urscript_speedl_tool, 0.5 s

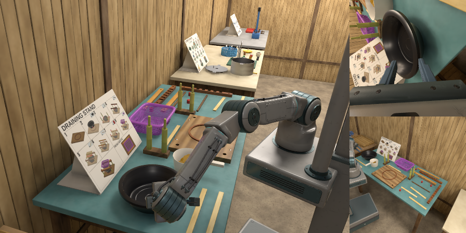R -29 655 754, -16 61 78, 12 80 -59, 46. Base. Camera 771, 2 43 90, 100 -4 0

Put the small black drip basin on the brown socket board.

speedl(in_tool([0.004, 0.037, 0.111, -0.02, -0.01, 0.00]), a=5)
rq_move(148)
set_base([0.000, 0.000, 0.000])
